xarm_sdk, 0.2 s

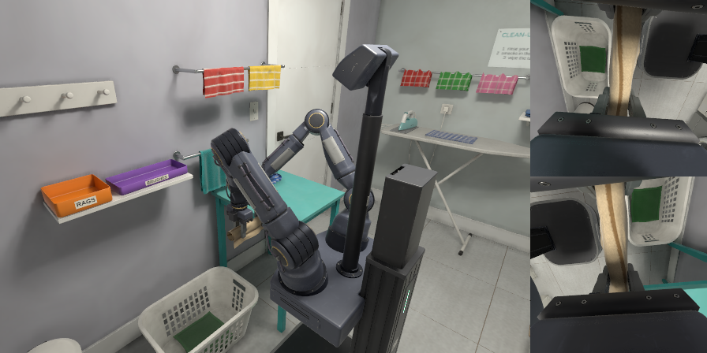R 414 -20 83, -1 0 -100, 100 -2 -1, 28. L 417 98 82, 0 0 -100, -100 2 0, 30. Base. Camera -366 792 796, 62 -67 -40, -73 -68 1
right.set_servo_cartesian([413.6, -20.0, 83.1, -179.7, 0.0, 88.9])
right.set_gripper_position(218)
left.set_servo_cartesian([417.0, 98.3, 82.3, 179.9, -0.1, -91.3])
left.set_gripper_position(230)
base.move(0.0, 0.0, 0.0)

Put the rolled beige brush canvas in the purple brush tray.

right.set_servo_cartesian([413.7, -19.8, 83.1, -179.8, 0.1, 89.1])
right.set_gripper_position(189)
left.set_servo_cartesian([417.2, 98.8, 82.3, 179.9, 0.0, -91.4])
left.set_gripper_position(203)
base.move(1.1, 7.0, 0.0)
